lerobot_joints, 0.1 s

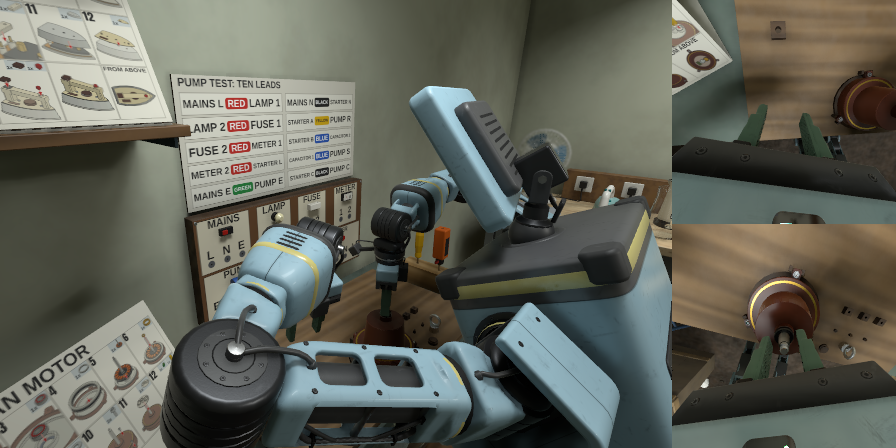R joints 141 13 -102 108 -70 77 60, 400 1 168, 1 0 -100, 51 -86 0, 35. L joints 150 62 -104 130 -81 83 52, 422 251 220, 25 -6 -97, -26 -97 0, 46. Torso joints 396. Base. Camera -31 664 651, 63 -70 -33, -74 -67 1
{"right_j1.pos": 141.1, "right_j2.pos": 13.4, "right_j3.pos": -102.1, "right_j4.pos": 108.2, "right_j5.pos": -70.2, "right_j6.pos": 77.4, "right_j7.pos": 59.8, "right_grip.pos": 31, "left_j1.pos": 150.1, "left_j2.pos": 62.5, "left_j3.pos": -103.8, "left_j4.pos": 130.2, "left_j5.pos": -80.7, "left_j6.pos": 83.2, "left_j7.pos": 51.8, "left_grip.pos": 42, "t1.pos": 396.3, "forward.pos": 0.0, "left.pos": 0.0, "turn_left.pos": 0.0}

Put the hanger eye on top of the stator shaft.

{"right_j1.pos": 143.9, "right_j2.pos": 15.1, "right_j3.pos": -98.8, "right_j4.pos": 107.4, "right_j5.pos": -66.3, "right_j6.pos": 81.4, "right_j7.pos": 53.1, "right_grip.pos": 31, "left_j1.pos": 150.0, "left_j2.pos": 62.4, "left_j3.pos": -103.8, "left_j4.pos": 130.2, "left_j5.pos": -80.8, "left_j6.pos": 83.1, "left_j7.pos": 51.8, "left_grip.pos": 42, "t1.pos": 396.8, "forward.pos": -0.1, "left.pos": 0.0, "turn_left.pos": 0.0}
